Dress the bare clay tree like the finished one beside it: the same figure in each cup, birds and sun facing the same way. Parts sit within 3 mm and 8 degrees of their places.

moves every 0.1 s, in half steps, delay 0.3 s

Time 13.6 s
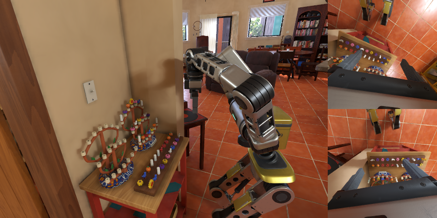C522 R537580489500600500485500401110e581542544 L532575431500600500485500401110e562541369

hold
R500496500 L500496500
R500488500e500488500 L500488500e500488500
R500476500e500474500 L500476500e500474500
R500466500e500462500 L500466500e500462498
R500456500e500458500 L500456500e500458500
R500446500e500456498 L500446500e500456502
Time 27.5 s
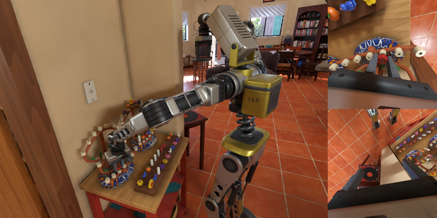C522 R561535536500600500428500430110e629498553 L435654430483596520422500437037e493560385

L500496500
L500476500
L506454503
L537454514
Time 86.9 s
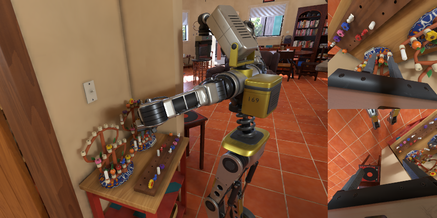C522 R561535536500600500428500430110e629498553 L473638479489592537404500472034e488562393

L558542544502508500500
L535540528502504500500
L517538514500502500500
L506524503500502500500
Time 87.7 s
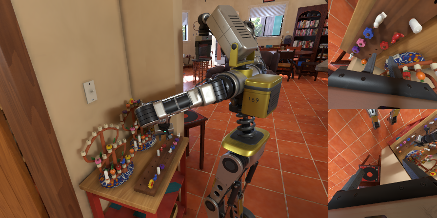C522 R561535536500600500428500430110e629498553 L492654494493591542401500484034e482572408

hold
L498528502
L498556502
L500560500
L500544500
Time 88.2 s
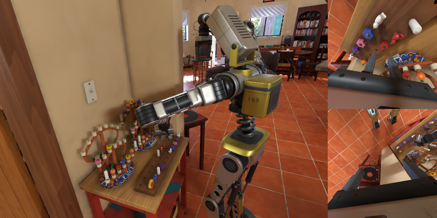C522 R561535536500600500428500430110e629498553 L492656494493591542401500484034e482572409

L500528500
L500518500
hold
L500502500
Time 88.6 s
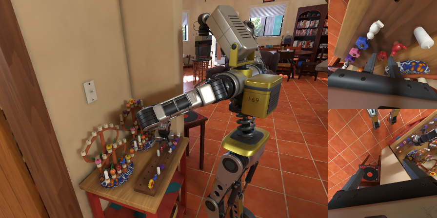C522 R561535536500600500428500430110e629498553 L492666494493591542401500484034e483577412

L500500500
L500500500500500500488
hold
hold
hold
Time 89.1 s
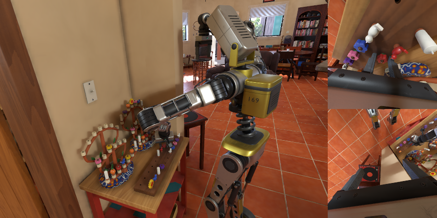C522 R561535536500600500428500430110e629498553 L492667494493591542401500484034e483578412

L500486500
L500462500
L491438493
L472424479
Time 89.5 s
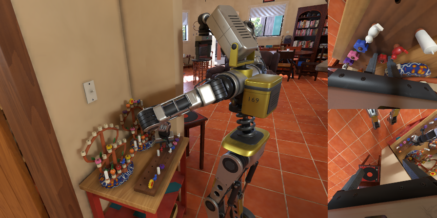C522 R561535536500600500428500430110e629498553 L492666494493591542401500484028e483578412

L451422467
L436428457
L429434452
L423440447
